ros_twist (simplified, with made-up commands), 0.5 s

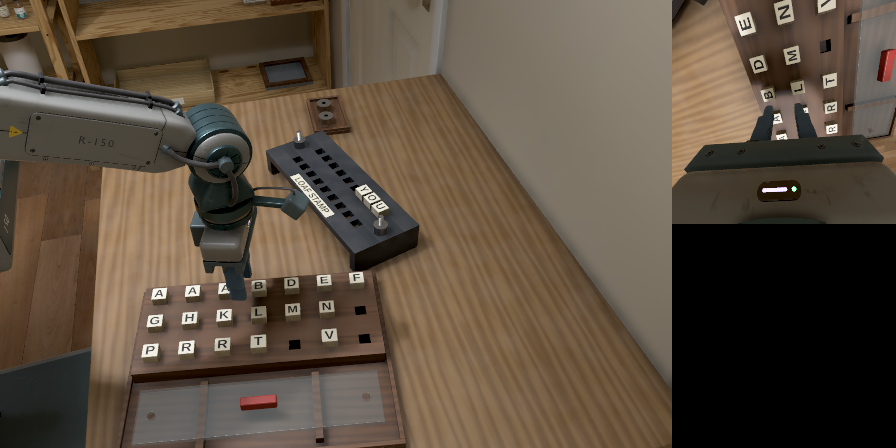R 486 -317 77, 0 0 -100, -37 -93 0, 30. Camera 449 -896 697, 21 70 -68, 95 -31 -2

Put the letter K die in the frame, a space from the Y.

twist: {linear: {x: -0.043, y: -0.028, z: -0.011}, angular: {x: 0.00, y: 0.01, z: 0.20}}
gripper: {position: 0.030}
